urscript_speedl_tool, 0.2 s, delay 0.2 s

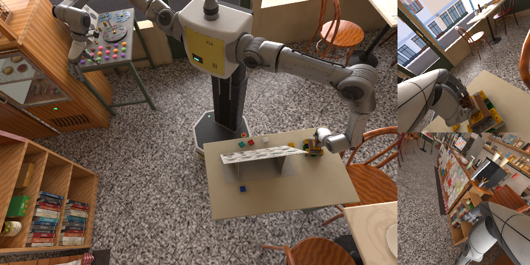R -625 713 745, 0 100 0, -58 0 -82, 104, tips 9 -10 133, 25 112 135, 6 113 135, -11 113 131. L 568 1144 497, 0 100 0, -10 0 -99, 26, tips 15 -29 134, 26 -71 135, 6 -71 135, -11 -47 60. Base. Camera 1268, -10 88 46, 99 11 0

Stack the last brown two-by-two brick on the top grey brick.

speedl(in_tool([-0.003, 0.000, 0.001, 0.00, 0.00, 0.00]), a=5) # right
rq_move(0) # right
set_thumb([0.000, 0.000, 0.000]) # right
set_index([0.000, 0.000, 0.000]) # right
set_middle([0.000, 0.000, 0.000]) # right
set_ring([0.000, 0.000, 0.000]) # right
speedl(in_tool([-0.001, 0.003, 0.021, 0.00, 0.00, 0.00]), a=5) # left
rq_move(229) # left
set_thumb([0.000, 0.000, 0.000]) # left
set_index([0.000, 0.000, 0.000]) # left
set_middle([0.000, 0.000, 0.000]) # left
set_ring([0.000, 0.000, 0.000]) # left
set_base([0.000, 0.000, 0.00])
